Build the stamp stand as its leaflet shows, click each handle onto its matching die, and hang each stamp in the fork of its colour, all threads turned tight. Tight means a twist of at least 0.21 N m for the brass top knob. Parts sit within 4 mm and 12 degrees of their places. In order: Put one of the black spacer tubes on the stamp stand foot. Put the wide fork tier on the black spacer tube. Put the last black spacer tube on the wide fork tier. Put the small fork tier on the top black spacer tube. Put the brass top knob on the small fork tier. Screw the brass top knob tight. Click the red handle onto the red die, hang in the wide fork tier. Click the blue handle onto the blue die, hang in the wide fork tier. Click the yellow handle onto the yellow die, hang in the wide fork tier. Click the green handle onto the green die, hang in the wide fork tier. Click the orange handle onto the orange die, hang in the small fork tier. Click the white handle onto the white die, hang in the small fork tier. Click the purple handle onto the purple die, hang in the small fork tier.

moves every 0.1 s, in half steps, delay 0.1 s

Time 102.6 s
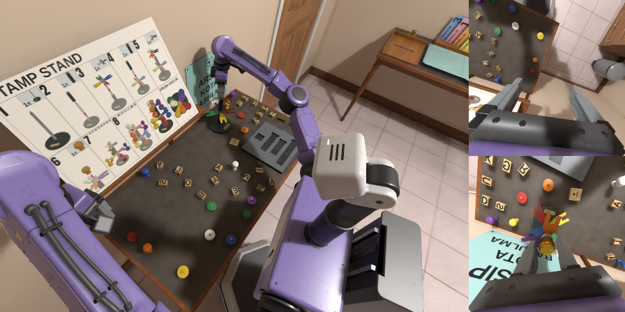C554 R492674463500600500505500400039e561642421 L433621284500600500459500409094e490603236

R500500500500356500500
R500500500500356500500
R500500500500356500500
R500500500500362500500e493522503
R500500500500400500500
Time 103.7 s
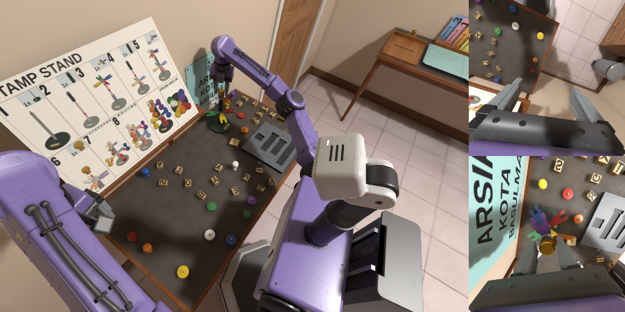C554 R492674463500600500599500483038e559648423 L433621284500600500459500409094e490603236

hold
hold
hold
R500500500500524500500
R500500500500564500500
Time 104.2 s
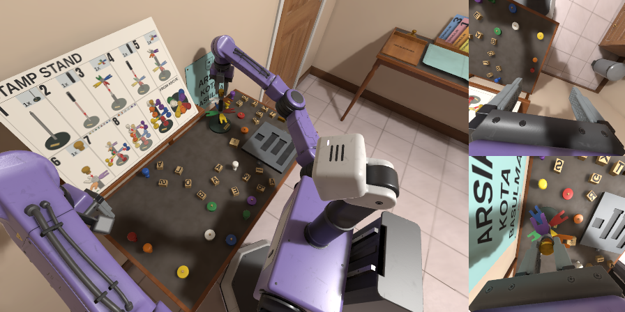C554 R492674463500600500599500483028e559648423 L433621284500600500459500409094e490603236

R500500500500602500500
R500500500500626500500
R500500500500634500500e505484497
R500500500500638500500
R500500500500638500500
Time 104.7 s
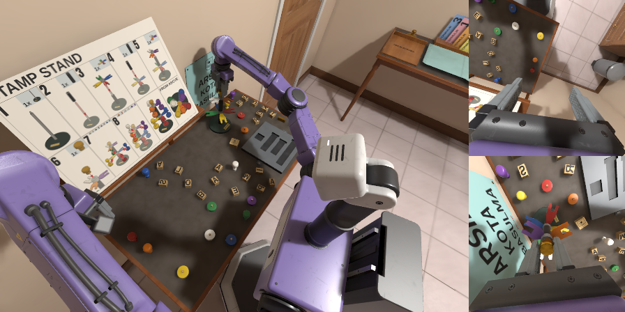C554 R492674463500600500562500422028e560645422 L433621284500600500459500409094e490603236

R500500500500638500500
R500500500500624500500e503486496
R500500500500600500500
R500500500500570500500
R500500500500546500500
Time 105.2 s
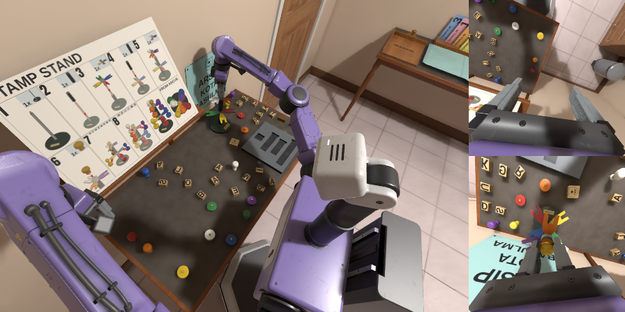C554 R492674463500600500482500402028e561642421 L433621284500600500459500409094e490603236

R500500500500530500500
R500500500500522500500
R500500500500520500500
R500500500500518500500
R500500500500524500500
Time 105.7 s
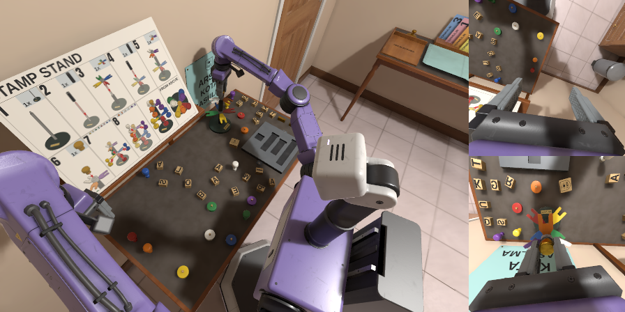C554 R492674463500600500461500408028e561641421 L433621284500600500459500409094e490603236

R500500500500536500500
R500500500500542500500
R500500500500536500500
R500500500500528500500
R500500500500522500500
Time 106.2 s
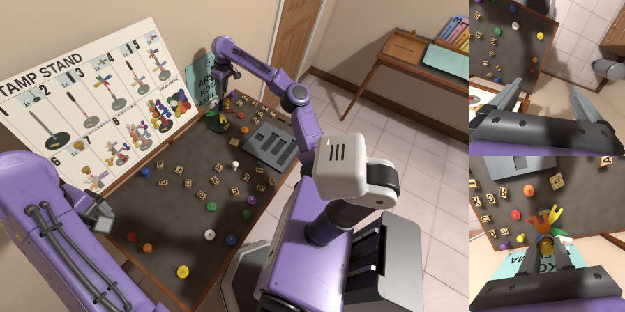C554 R492674463500600500441500419028e561640421 L433621284500600500459500409094e490603236

R500500500500520500500
R500500500500518500500
R500500500500518500500e498504501
R500500500500520500500
R500500500500500500500
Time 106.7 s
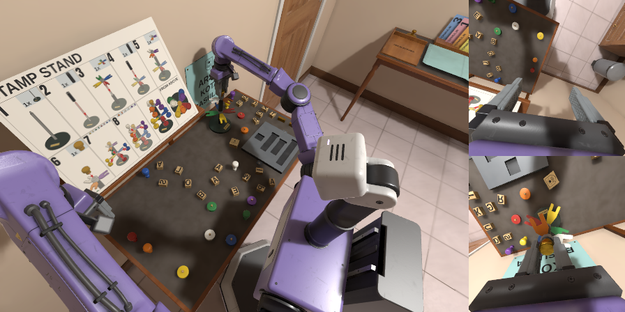C554 R492674463500600500431500427028e561639421 L433621284500600500459500409094e490603236

hold
hold
hold
hold
R500500500500500500500
R500500500500512500500
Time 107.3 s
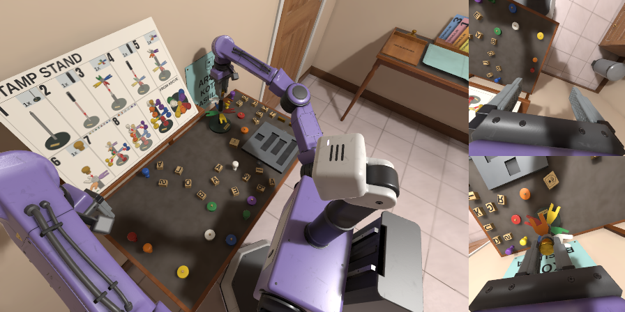C554 R492674463500600500432500427028e561640421 L433621284500600500459500409094e490603236

R500500500500526500500
R500500500500538500500
R500500500500540500500
R500500500500530500500
hold
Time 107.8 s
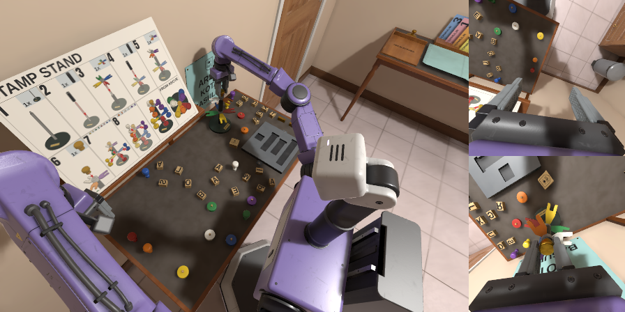C554 R492674463500600500421500438028e561639420 L433621284500600500459500409094e490603236

hold
hold
hold
R500500500500502500518
hold
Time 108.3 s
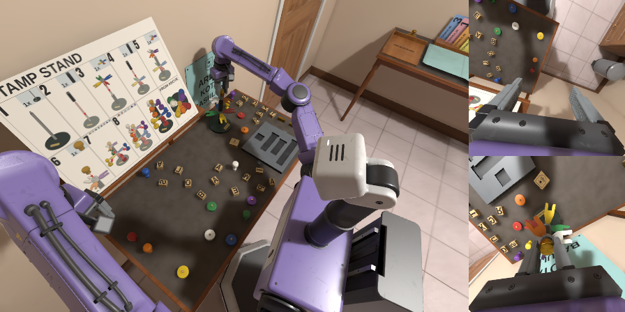C554 R492674463500600500417500444028e561638420 L433621284500600500459500409094e490603236

hold
hold
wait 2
R501470484503492501500
R501448464506480504500
R500448427510468506500
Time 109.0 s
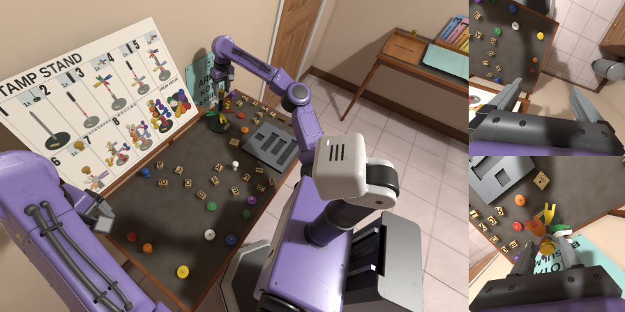C554 R492674463500600500417500444046e562638420 L433621284500600500459500409094e490603236

R503472394511460508500
R504500369511458510500
R504518361510458511500e573524518
R503530359510460511500e559528516
R502534360509462509500e544528512
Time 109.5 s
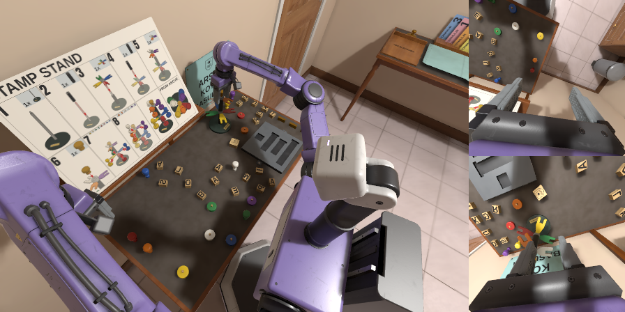C554 R492668443493600507434501425046e575637422 L433621284500600500459500409094e490603236

R499538359507462510500
R497542360506462508500
R493546359504462509500
R489550361504460509500
R486554363503460512500e486508502
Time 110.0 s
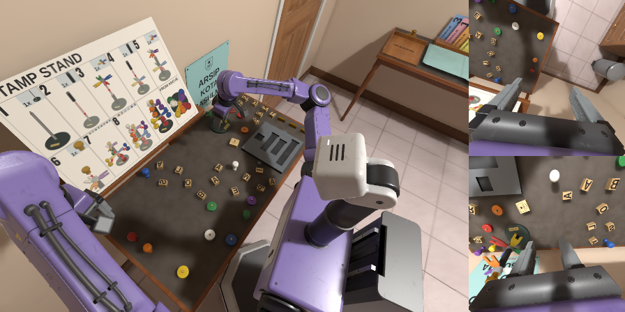C554 R492676415484598511456503410046e581641424 L433621284500600500459500409094e490603236

R479558364503460512500e474504501
R474560366502460513500e460504499
R469564366501458511500e448500498
R462566370499458512500
R459570371499458512500
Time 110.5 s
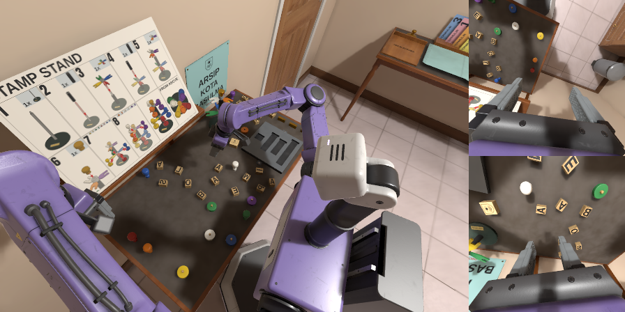C554 R488687388474596508482503402046e575641424 L433621284500600500459500409094e490603236

R452572377497458512500
R446572377497456512500e410512483
R438570379495456513500e404522479
R430564381494454516500e399530473
R420556383493452517500e400534468
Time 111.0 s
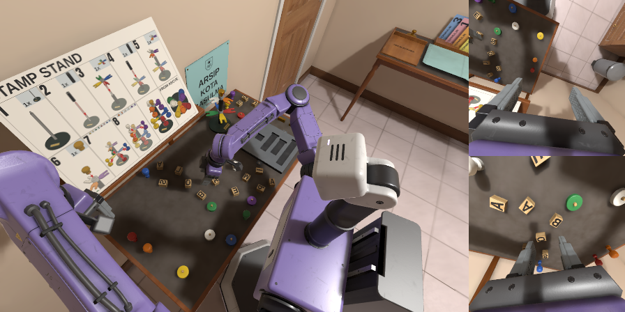C554 R478701364466594499511503401046e559642421 L433621284500600500459500409094e490603236

R408546386493450517500e403536464
R398534393491448518500e404546457
R386522401491448518500e409548453
R378506412489448519500e417552451
R372494422488450517500e420554445
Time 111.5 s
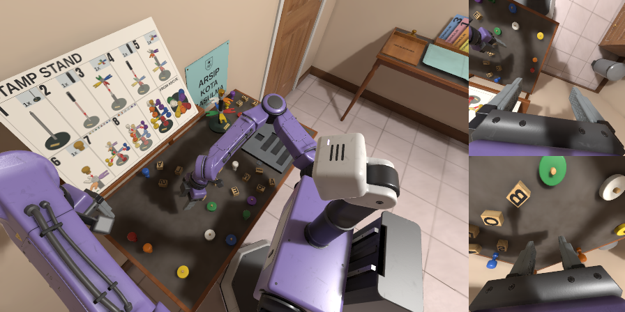C554 R460710342460590482543501410046e539649413 L433621284500600500459500409094e490603236

R368486428486450518500
R369486430485448516500
R379492432485448516500
R397498436485452514500e436564417
R429502454487466511500
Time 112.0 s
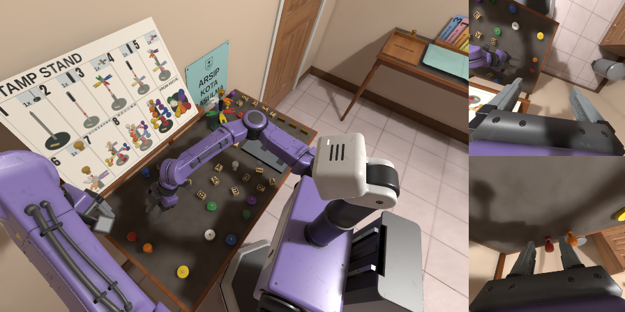C554 R434708327461583460572500431046e523659400 L433621284500600500459500409094e490603236

hold
hold
hold
hold
hold
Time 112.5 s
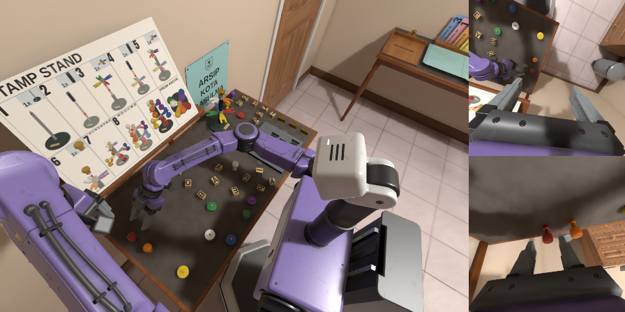C554 R426708321465579450582500442046e517665392 L433621284500600500459500409094e490603235

hold
hold
hold
R491508486489500510500
R480516472479500517500
R471528458472500520500
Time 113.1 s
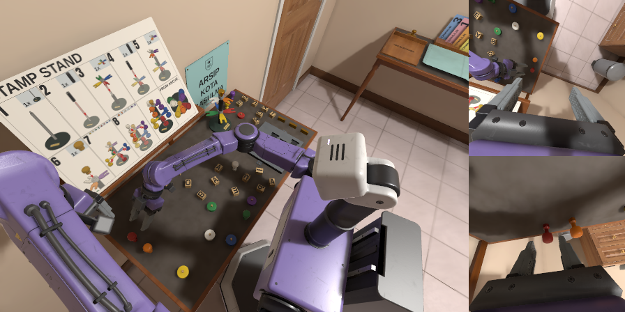C554 R425708320463577448582500442046e517666392 L433621284500600500459500409094e490603236

R467534454474500519500
R467536454480500514500
R472534460e488538466
R481524474e492526473
hold
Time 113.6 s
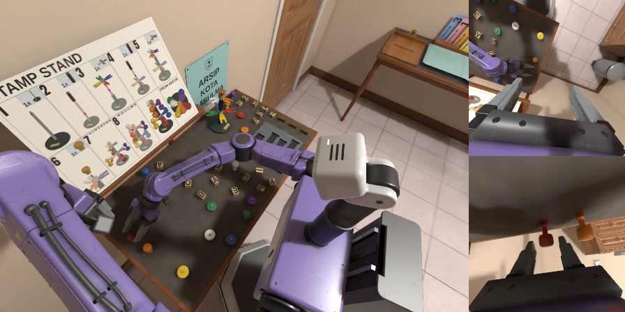C554 R419715312456565438582500443046e516676388 L433621284500600500459500409094e490603236

hold
hold
hold
hold
R500500500500500500460
R500498500500500500460
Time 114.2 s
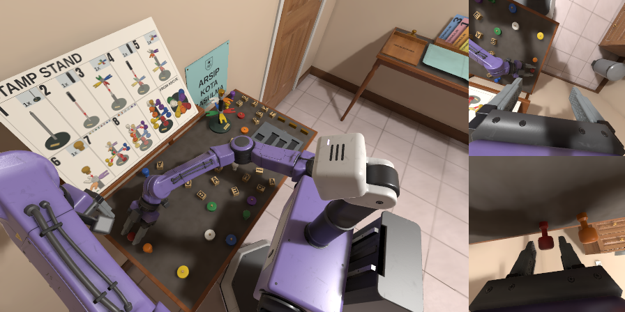C554 R418716310456564437582500442046e516678386 L433621284500600500459500409094e490603236

R500498500500500500468
hold
hold
hold
R507470510502508499500
R514444524502516499500
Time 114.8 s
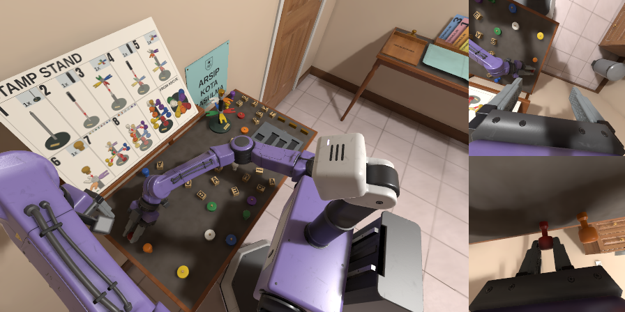C554 R418716310456564438582500442027e515677386 L433621284500600500459500409094e490603236

R534438557504526498500e534444572
R554456585503534496500
R571476608505538496500
R578488618504540494500e584452602
R582494620504538494500
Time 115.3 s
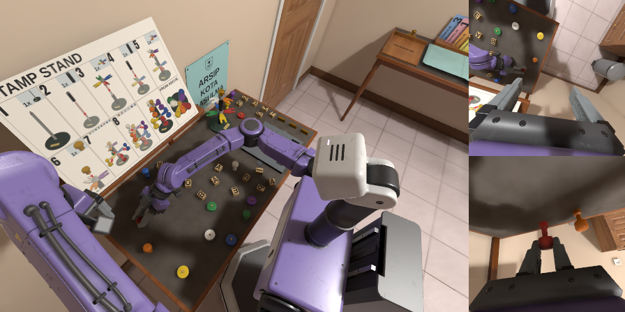C554 R427707324445566450568501427027e523667400 L433621284500600500459500409094e490603236

R583498622502536495500
R583500622502536495500e603480577
R583500622502536495500e605488567
R583500622504536494500
R583500622504536494500
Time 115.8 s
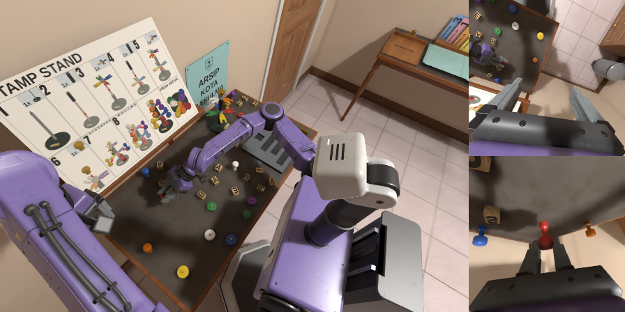C554 R443706349436569466547500412027e543661417 L433621284500600500459500409094e490603235

R583500622503534492500
R583500622501534493500e619500536
R583502622501536493500e617506526
R584502624502536495500e622508519
R584500624502536495500e621512511
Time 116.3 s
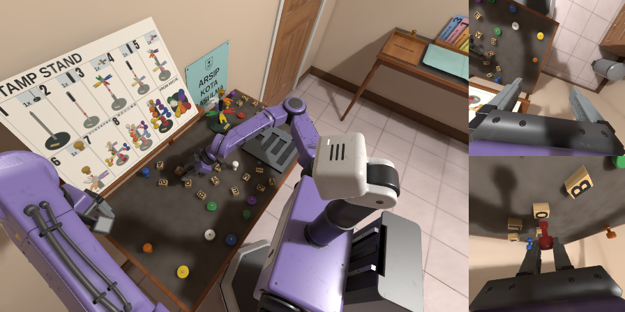C554 R460706373432572483525500403027e566660426 L433621284500600500459500409094e490603235

R585500623502536495500
R585500623501536493500
R585500623501536493500
R585500623501536493500
R585500623501536493500
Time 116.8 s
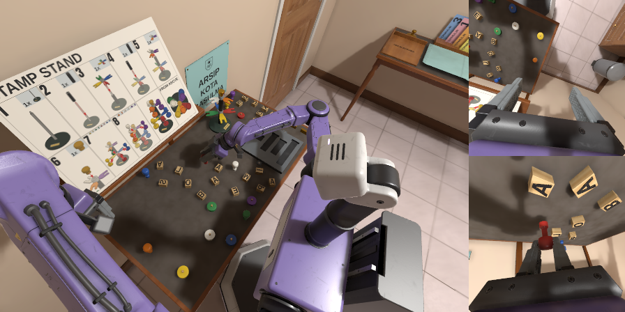C554 R477706398433574500500500400027e590662427 L433621284500600500459500409094e490603235

R587502622501536493500
R588502624499536494500
R588500624499536494500
R588500624499536494500
R589500622499536494500
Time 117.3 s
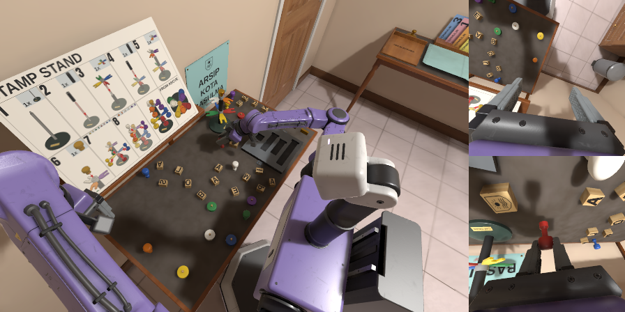C554 R494706422438577516475500403027e610665421 L433621284500600500459500409094e490603235

R589500622499536494500
R589500622497536495500
R588498620497534495500
R586498621497536495500
R586500621497536495500
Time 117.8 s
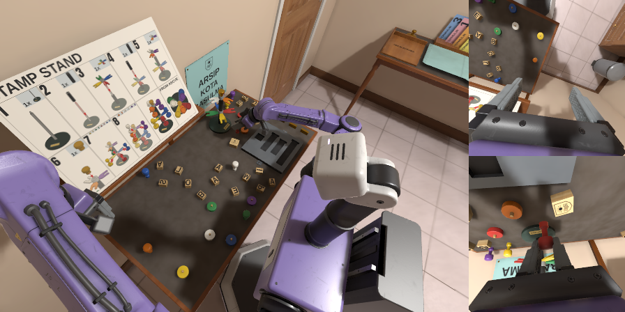C554 R512706447446579529453500412027e623668413 L433621284500600500459500409094e490603235

R586500621497538495500
R584500620497540495500
R573500616497542495500
R559500605497544493500
R536500571497532495500
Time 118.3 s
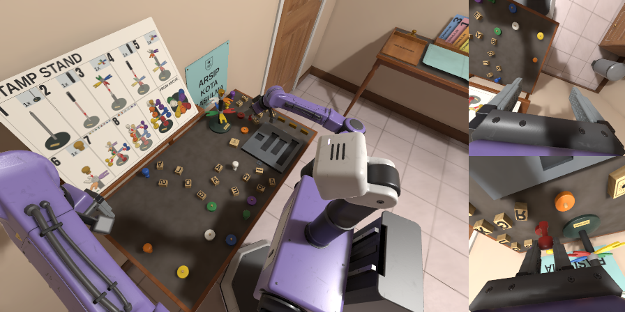C554 R528706471458582540431500428027e626669411 L433621284500600500459500409094e490603235

R516500539
hold
R501498502500502500500
hold
hold
hold
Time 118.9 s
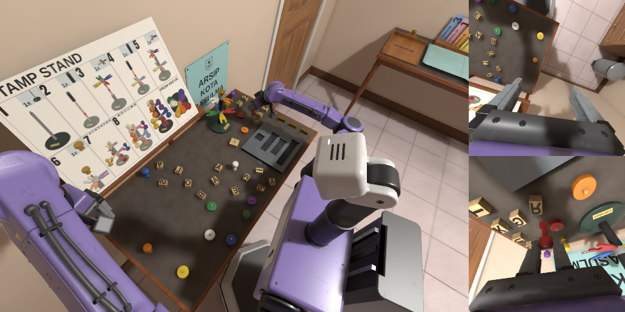C554 R532706478465583543423501436027e624668412 L433621284500600500459500409094e490603235

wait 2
R477500509511500508500
R455500517521500516500
R436500524529500524500
R432500526531500527500
R443510520526500523500
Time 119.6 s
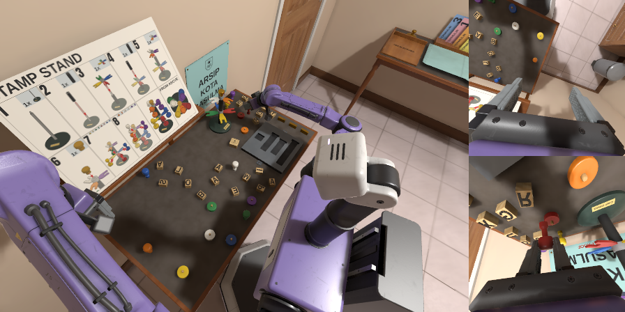C554 R525706481458575552423501437027e623668413 L433621284500600500459500409094e490603235

R458522514519500517500
R477530507511500510500
R490530503
R497522499
hold
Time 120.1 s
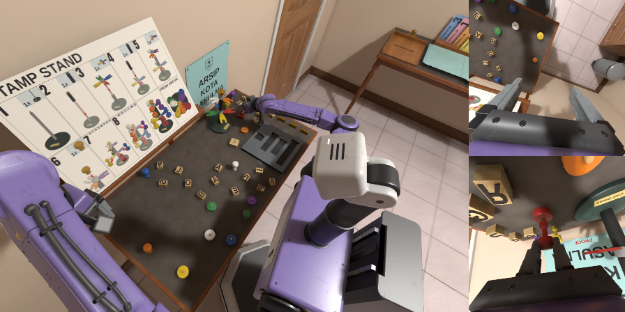C554 R518710483452564559423500437027e621669415 L433621284500600500459500409094e490603235

hold
hold
hold
R500506500
R500512500
R500520500
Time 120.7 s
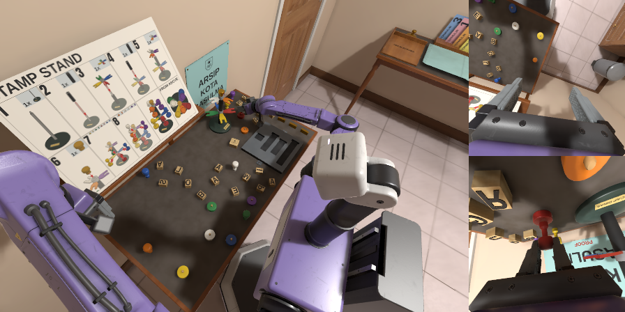C554 R518712483452564559423500437027e621669415 L433621284500600500459500409094e490603235

R500522500
R500530500
R501536502
hold
hold
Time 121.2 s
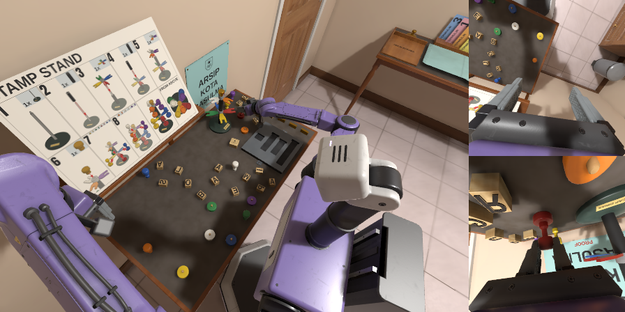C554 R518712483450562561423500437027e621669415 L433621283500600500459500409094e490603235

R501536502
hold
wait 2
R501500502
R498466501494496496500
R490428503494486496500
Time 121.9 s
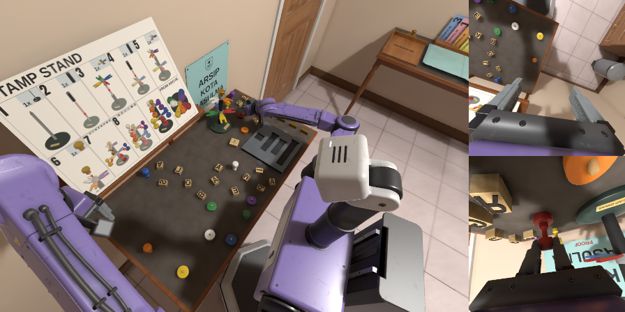C554 R518712483451563561423500437027e621669415 L433621283500600500459500409094e490603235

R479392501500472500500
R471394490500460500500
R465416481501454502500
R472450482500464500500
hold
